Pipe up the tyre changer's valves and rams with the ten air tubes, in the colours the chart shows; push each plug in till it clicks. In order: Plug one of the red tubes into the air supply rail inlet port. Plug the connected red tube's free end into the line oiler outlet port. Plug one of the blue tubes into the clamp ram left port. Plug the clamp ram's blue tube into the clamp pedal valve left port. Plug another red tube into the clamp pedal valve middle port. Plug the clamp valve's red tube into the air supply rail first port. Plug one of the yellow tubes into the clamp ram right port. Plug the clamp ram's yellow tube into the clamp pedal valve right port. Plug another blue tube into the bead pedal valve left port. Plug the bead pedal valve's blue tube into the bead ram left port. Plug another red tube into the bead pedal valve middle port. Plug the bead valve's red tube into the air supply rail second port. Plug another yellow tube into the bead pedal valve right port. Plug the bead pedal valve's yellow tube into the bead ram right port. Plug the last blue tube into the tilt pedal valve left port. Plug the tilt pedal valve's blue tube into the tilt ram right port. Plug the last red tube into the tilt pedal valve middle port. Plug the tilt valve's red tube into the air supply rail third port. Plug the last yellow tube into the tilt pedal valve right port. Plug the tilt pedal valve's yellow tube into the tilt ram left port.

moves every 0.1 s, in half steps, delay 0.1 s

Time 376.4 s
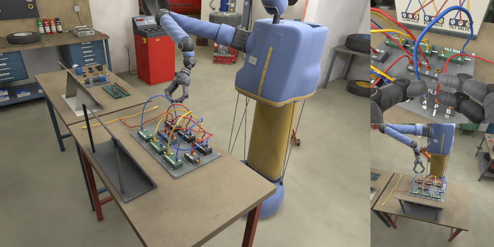C531 R485662582466573441422512561015t500480659i515518660m485519661e466567725

R487394497495554456500e525422492
R472422503492564452500
R461452508490568453500
R453470510489570455500
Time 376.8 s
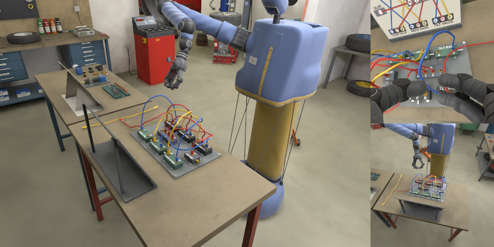C531 R481643582471582451457534583015t500480659i515518660m485519661e470551723

R451480510489572455500e503500512
R450486513489572457500
R450490513490574461500
R448494513491574463500
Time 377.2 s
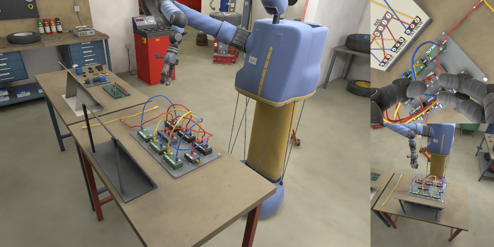C531 R470638585476588459518546587015t500480659i515518660m485519661e471550725

R445498512491574463500e496512499
R445500512491576465500e495510497
R445500512494576467500e494510491
R444504514494578468500e493512489
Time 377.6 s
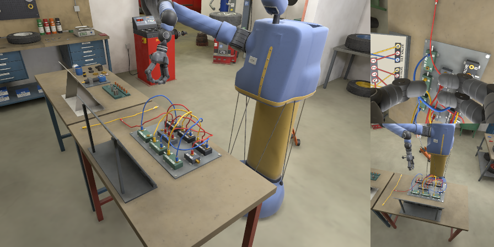C531 R458639588480592466572538558015t500480659i515518660m485519661e470552724

R444504514495578470500e497502486
R444504514497580470500e502484483
R445500512497580472500e500484477
R445502512498578474500e498488476
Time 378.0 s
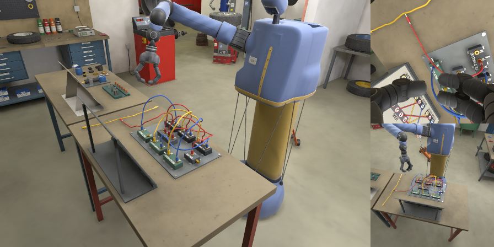C531 R445640591484595473598518505015t500480659i515518660m485519661e470551721

R443504512498580476500e499486471
R441502513500582477500e502478467
R444504514501582479500e497490464
R446506514501582481500e496490460
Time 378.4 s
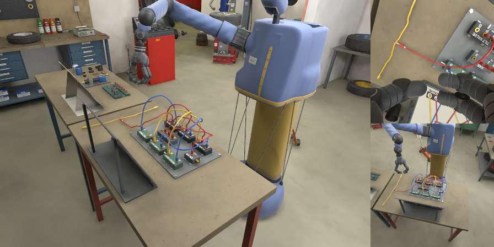C531 R432642594489598481585499448015t500480659i515518660m485519661e470547715

R446510514504580483500e497490455
R445510512504582484500e492502452
R449518511505582486500e490510453
R450524513505582486500e493502448
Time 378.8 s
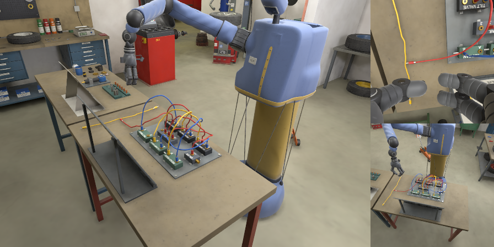C531 R419644597494599488538492408015t500480659i515518660m485519661e469545706

R451530510505582488500e491512449
R453538510506584492500e484534451
R457556511507582494500e482542453
R461568510505582495500e485536450
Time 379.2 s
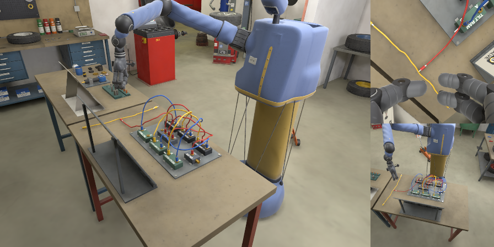C531 R408652600498600496477495403015t500480659i515518660m485519661e467548696

R470578505503572497500e484546461
R483584504504560499500e481558472
R492578502502544500500e482560484
R500566500500530500500e485552491
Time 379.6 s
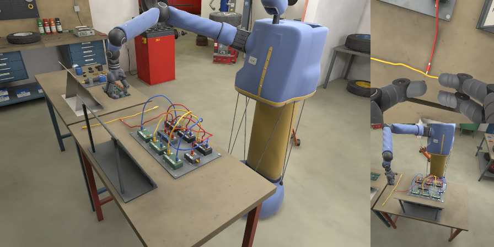C531 R401669602500600500430500429015t500480659i515518660m485519661e464557689

R502544501499516502500e491534496
R504516499499506502500
hold
hold
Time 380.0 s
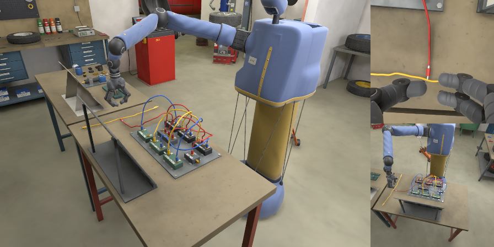C531 R400679602500600500420500440015t500480659i515518660m485519661e463563689

R504502501
R508530498
R513560495500498500500
R516584492500496500500
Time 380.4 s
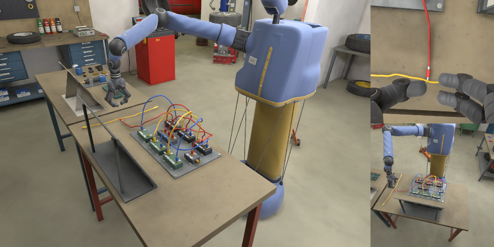C531 R401682602500600500420500440015t500480659i515518660m485519661e462565689

R516588492e490548484
R515580494500498500500
R511562495
R508548498
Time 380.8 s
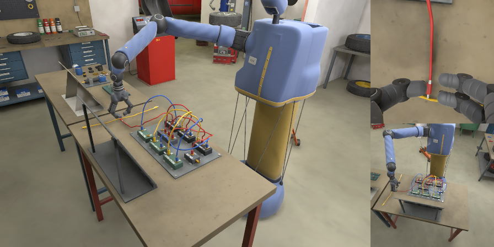C531 R404700600500600501421501438015t500480659i515518660m485519661e460574686

R506536500
R504526499
R504520499
R502510500
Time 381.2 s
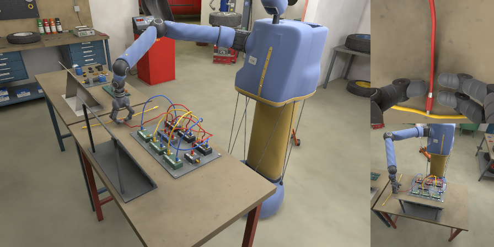C531 R404710600500600500421500438015t500480659i515518660m485519661e459580685

hold
hold
Rt500504500i500496500m500496500
Ri500495500m500495500
R504498499t500504500i500495500m500495500
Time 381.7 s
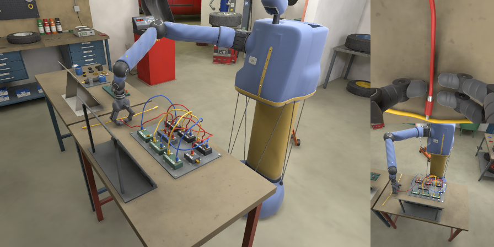C531 R404711600500600500421500438014t500481659i515518660m485518660e459581685

Rt500504500i500495500m500495500
Ri500495500m500495500
Rt500503500i500495500m500495500
Rt500504500i500495500m500499500
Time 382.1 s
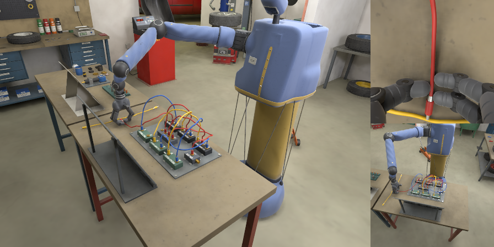C531 R404711600500600500421500438004t500485658i515512660m485513660e459581685

Ri500494500m500501500
Rt500500499
Rt500499499i500493499
Rt500508495i500493495m500493496
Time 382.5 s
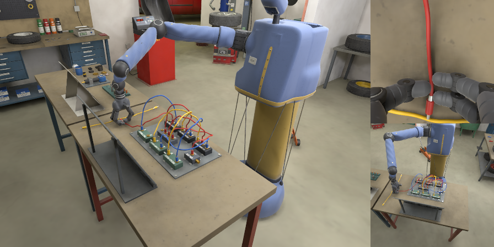C531 R404711600500600500421500438002t500487660i515509661m485513661e459581685

Rt500516490i500489492m500487493
Rt500522486i500485489m500482490
hold
hold
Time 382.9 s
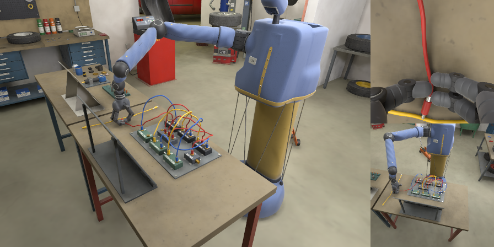C531 R404711600500600500421500438000t500489658i515507660m485508659e459581685

Rt500519487i500484490
hold
R502494500i500483490
R502490500
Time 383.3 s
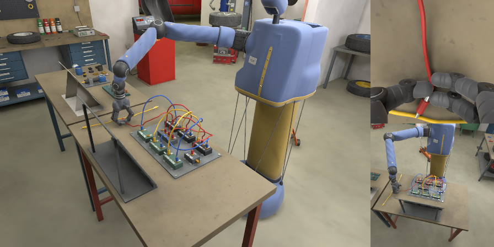C531 R405711600500600500421500438000t500489658i515507660m485506658e459581685

R502482500m500487492
R504470501
R504454501e503478497
R504446499
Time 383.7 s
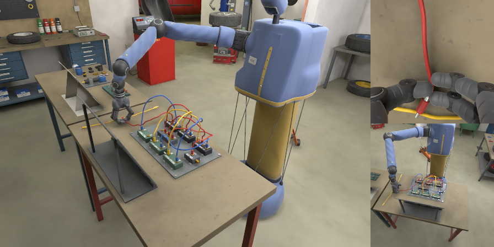C531 R404709600500600500421500438000t500490658i515507660m485506658e459579686

R504460499
hold
hold
hold
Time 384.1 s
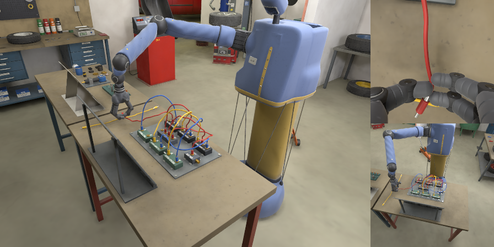C531 R405701600500600500421500438000t500490658i515507660m485506658e460575687

hold
hold
hold
R515470500486500495500
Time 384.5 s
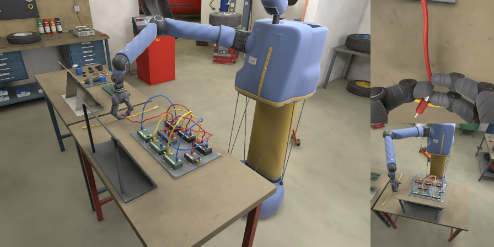C531 R405701600500600500421500438000t500490658i515507660m485506658e460575687

R527440501472500488500
R537416509461500483500e508498624
R545404507453498479500
R551394506447498476500
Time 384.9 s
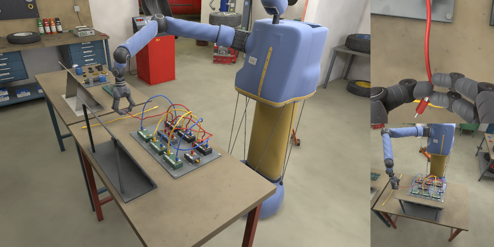C531 R409692600507598483421495439000t500490658i515507660m485506658e461574704

R552390501444500475500
R559396498442500473500e531552641
R570404491439500472500e535562633
R580432482439498472500e536574613
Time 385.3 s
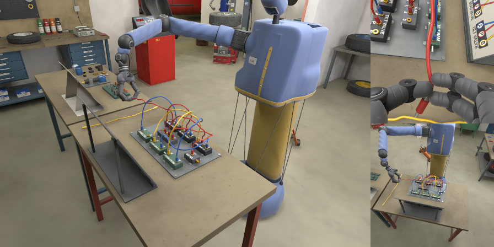C531 R421670599522582448420485442000t500490658i515507660m485506658e466580734

R587466470444498475500
R590500457453498477500
R590530447460500481500
R589554436468500485500e503572505
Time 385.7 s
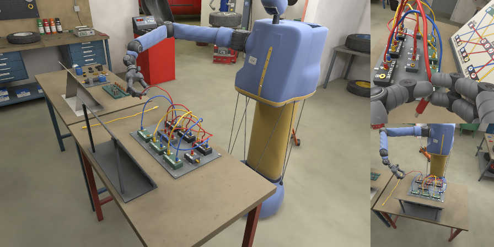C531 R438661592535553423417479449000t500490658i515507660m485506658e472595752

R586562433472500488500
R581562426479500491500
R575560420484500492500
R566548418486502495500e483556449
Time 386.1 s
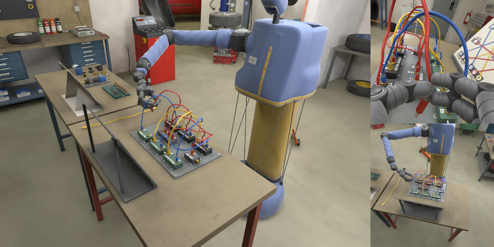C531 R456673578539535414415477453000t500490658i515507660m485506659e472609750

R551538425491502496500e483538449
R540524436
R529516450
R520508464
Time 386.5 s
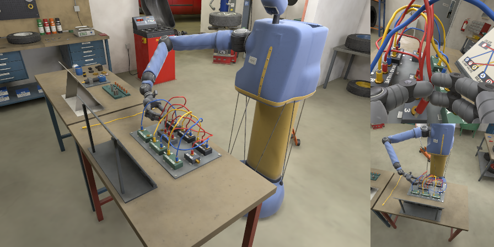C531 R467682562539528412414477454000t500490658i515507660m485506659e468617738

R510502483
hold
hold
hold
